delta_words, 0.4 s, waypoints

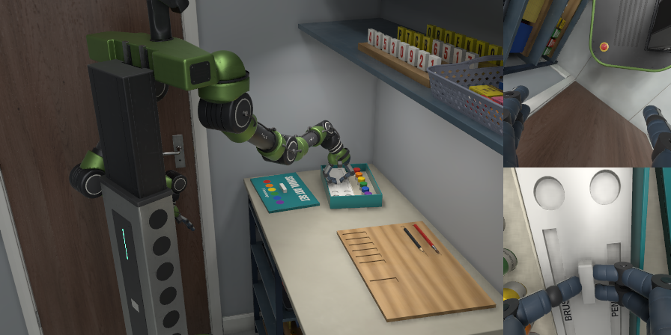R 312 967 1974, -2 100 -1, -100 -2 0, 9, tips 0 -13 128, 12 13 130, -12 13 130. L -344 1089 1799, 16 98 13, -75 21 -63, 126, tips 0 75 145, 12 -74 147, -12 -74 147. Base. Camera 1857, -2 41 91, 100 4 0

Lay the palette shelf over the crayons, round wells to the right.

R right 1 up 4 near 1 open 6t500497500i500503500m500503500 B500500500
